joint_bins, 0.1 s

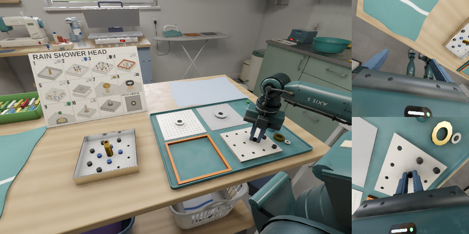R joints 107 103 -110 106 -95 88 -112, 302 -539 29, 0 -1 -100, -90 -43 0, 14. L joints 119 44 -98 87 -70 103 -136, 481 244 253, 0 0 -100, 0 -100 0, 110. Torso joints 378. Base. Head -35 36. Camera 101 -50 442, 67 -46 -59, -57 -82 0

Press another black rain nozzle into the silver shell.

129 128 131 128 129 131 128 0 128 128 128 128 128 128 128 255 128 128 128 128 128 128
